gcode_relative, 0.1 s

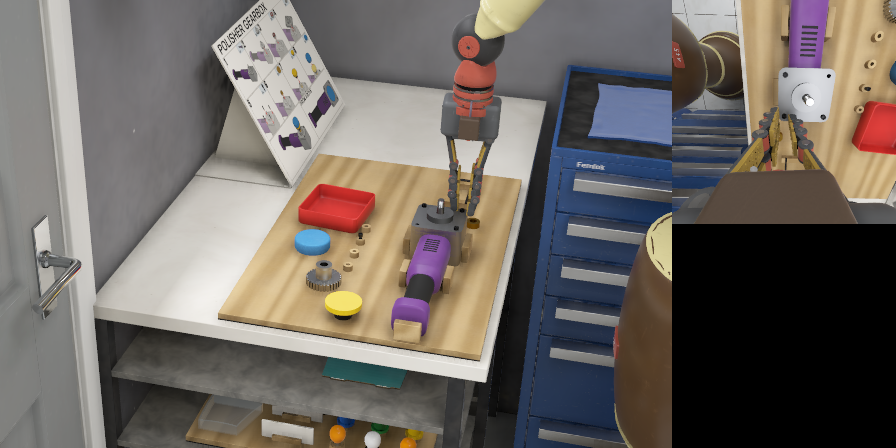R 470 -124 96, 0 0 -100, 100 2 0, 14. Base. Camera 385 1549 943, 15 -87 -48, -98 -19 2

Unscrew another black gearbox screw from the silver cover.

G91 G1 X-1.5 Y0.8 Z-0.2 A0.0 B0.1 C-11.9 S14.2
